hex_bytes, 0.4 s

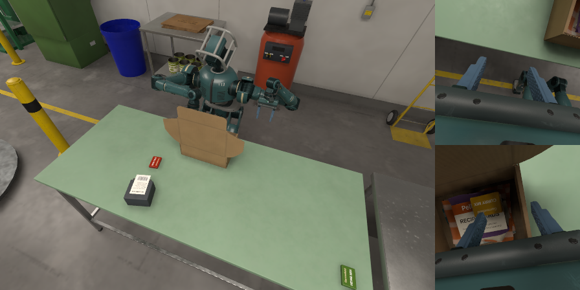R -139 884 934, -13 93 -35, -93 0 36, 76. L 301 846 1002, -13 93 -35, -93 1 36, 70. Base. Camera 1857, 2 74 68, 100 -2 0

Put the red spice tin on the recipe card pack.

80FC8C7C78008008004EE8008008008008008005D6800800800
